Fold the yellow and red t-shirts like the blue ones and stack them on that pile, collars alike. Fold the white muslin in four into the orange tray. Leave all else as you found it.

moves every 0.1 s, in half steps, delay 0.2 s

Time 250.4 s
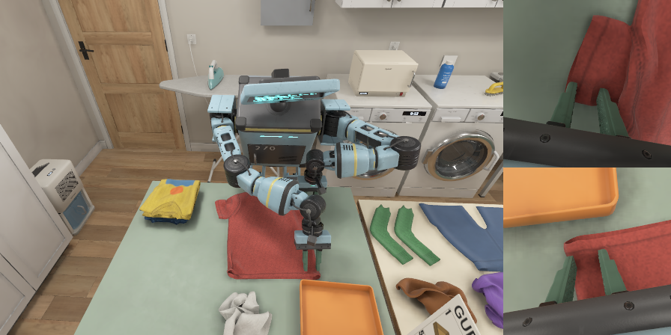C538 R546718384500589454400500500030e484670456 L556719463500600500400500500028e632652456

R497510500501500498490 L501506498501500498495
R496510499
R496510499502500501493 L500506500501498498494
R494510501
R494510501503500500496 L501506498501500498496
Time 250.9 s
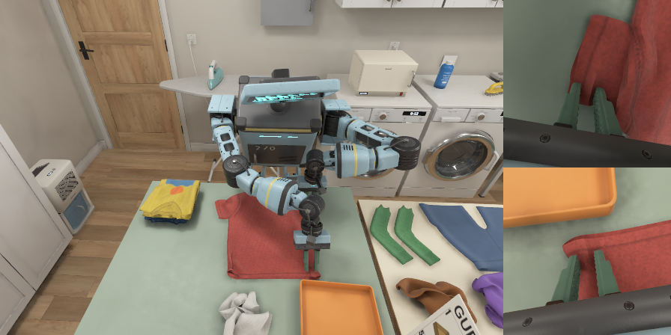C538 R545718384501589454400501500020e483670455 L556719463500600500400500500018e632652456

R493510499 L500506500
R493510499502500501496 L500506500501500498497
L500506500
R493510499 L500506500
R490508500 L498506499
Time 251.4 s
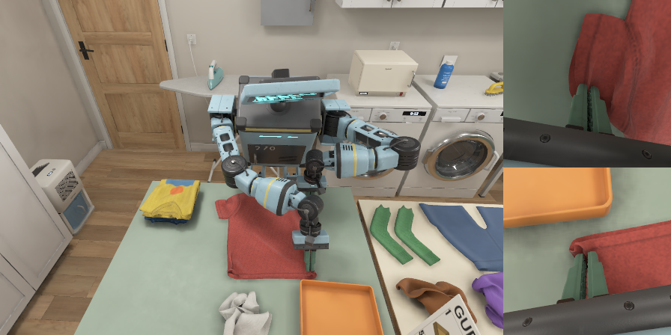C538 R544718384501589454400500500004e482670455 L556719463500600500400500500003e632652456

hold
L498506499500500500500
hold
hold
hold
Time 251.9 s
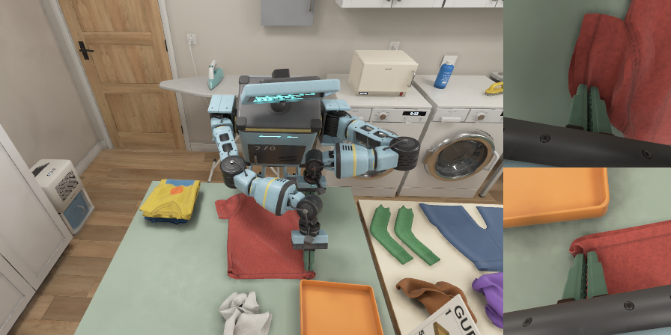C538 R543718384500589454400500500004e481670455 L555719463500600500400500500003e632652456

Le501522498
Le501538498
Le506546499
Le500550500
L500506500e502550501
R494506498 L507498501e508532506
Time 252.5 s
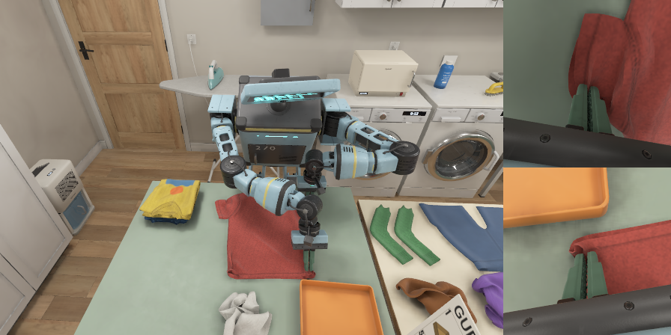C538 R543718384500589454400500500004e481670455 L555719463500600500400500500003e632658455

R493500499 L516486502
R493496499 L522476502
R496492499500500500500 L522470502
R497488500501500496500e487488497 L512466501500500497500
R496486499500500490500 L494460501501500493500
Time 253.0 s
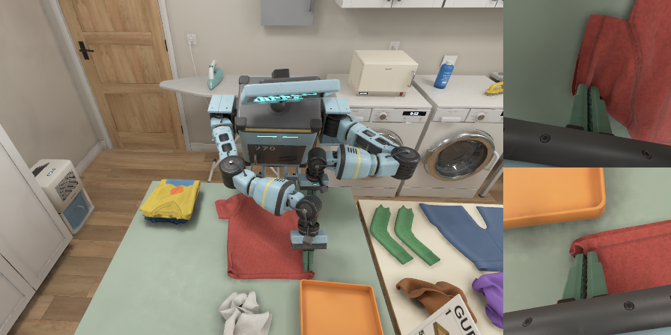C538 R542718384500589455400500500004e480670455 L558717463500600500400500500003e636663457

R493488499499500489500 L482458501500500490500
R493488499499500489500 L478458503500500490500
R492488501500500487500 L470460502500500490500
R490490500501500486500 L459464501501500488500
R486492499501500483500 L449466501500500487500
